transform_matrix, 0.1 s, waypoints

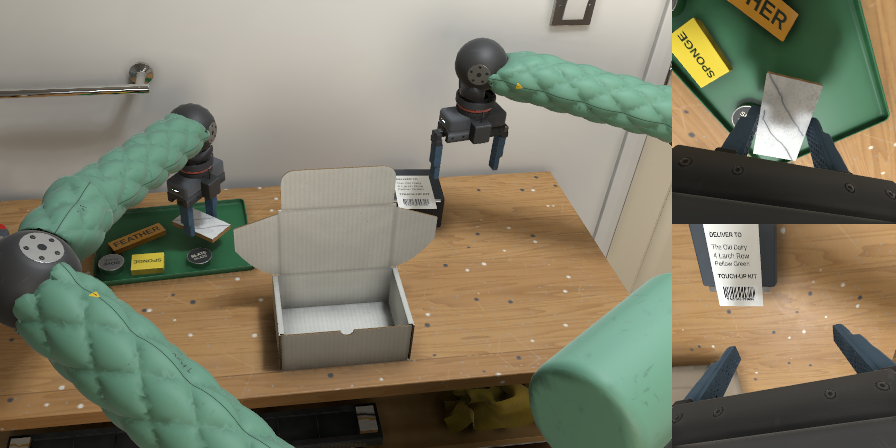R 775 -152 186, 0 0 -100, 0 -100 0, 110. L 898 333 60, 1 0 -100, 66 -75 0, 54. Base. Camera -259 436 952, 75 -25 -62, -29 -96 3
right matrix: 1.000 0.000 -0.002 0.775 0.000 -1.000 -0.002 -0.152 -0.002 0.002 -1.000 0.186; gripper: 0.110
left matrix: 0.748 0.664 0.008 0.898 0.664 -0.748 0.002 0.333 0.008 0.004 -1.000 0.060; gripper: 0.054
base: 0.000 0.000 0.000

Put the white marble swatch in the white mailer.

right matrix: 1.000 0.000 -0.002 0.776 0.000 -1.000 -0.002 -0.151 -0.002 0.002 -1.000 0.186
left matrix: 0.726 0.688 -0.004 0.867 0.688 -0.726 0.001 0.340 -0.002 -0.003 -1.000 0.071; gripper: 0.051
